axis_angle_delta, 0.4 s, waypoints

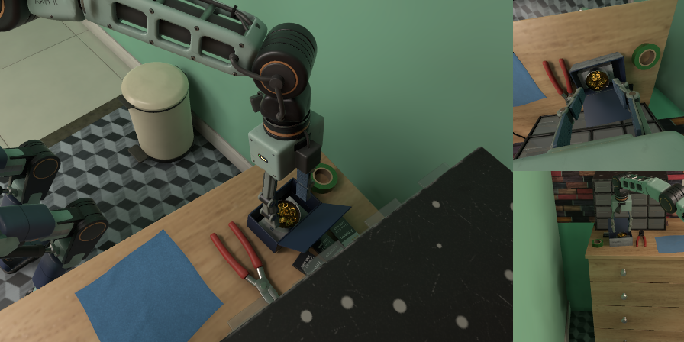R 420 -618 88, 0 -21 -98, 100 -1 0, 66. Camera 143 -766 661, 41 34 -84, 72 -69 7

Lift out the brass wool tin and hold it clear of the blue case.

position: 0.0 0.2 -0.6; rotation: 1.00 -0.04 -0.09 0.7
